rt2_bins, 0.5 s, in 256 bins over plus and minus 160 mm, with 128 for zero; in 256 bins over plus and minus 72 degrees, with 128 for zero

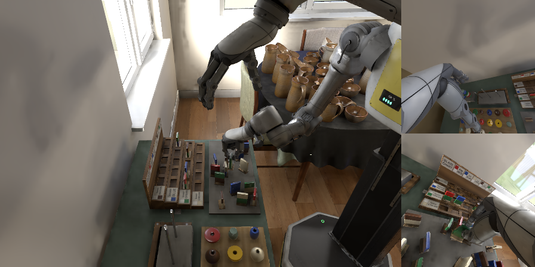R 501 -313 144, 3 -2 -100, 69 -72 4, 0, tips 17 40 134, 19 59 135, 7 48 70, -11 45 61. L 648 -88 599, 0 0 -100, -100 0 0, 104, tips 9 10 133, 25 -112 135, 6 -113 135, -11 -113 131. Base. Camera 898 336 888, -30 -71 -64, -91 41 -3

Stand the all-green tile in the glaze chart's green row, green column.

0 158 38 145 129 129 140 254 129 128 128 128 128 128 128 128 128 127 129 128 128 127 128 128 128 128 0 128 128 128 128 128 128 128 128 128 128 128 128 128 128 128
